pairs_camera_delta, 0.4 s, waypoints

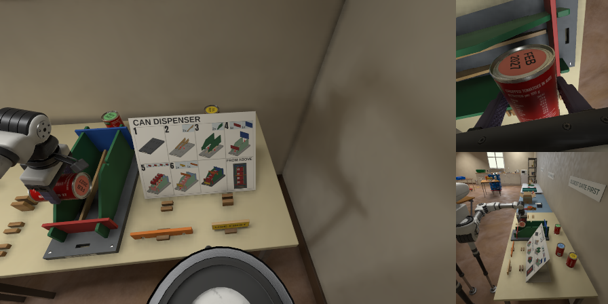R -464 97 532, -27 66 70, 9 74 -66, 74. Base. Head -5 48. Camera 650, 0 -67 -74

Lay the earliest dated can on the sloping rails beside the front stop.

position x=+8 y=+17 z=+12 rotation rx=-0.5 ry=-0.5 rz=-0.5 grip=-10 | base forward=+0 left=+0 turn_left=+0.0 | head pan=-0.1 tilt=+0.0
